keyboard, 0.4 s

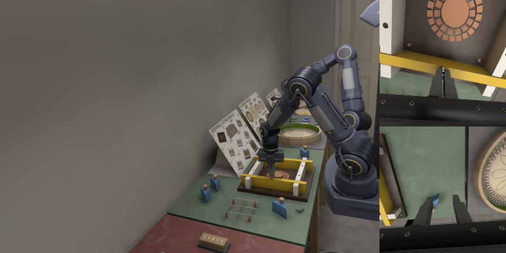R 515 547 1549, 0 100 0, 49 0 87, 36. L 302 652 1159, 0 100 0, 93 0 -36, 2. Base. Camera 1564, -4 30 95, 99 13 0

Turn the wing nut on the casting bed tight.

L> r1 e10 x2
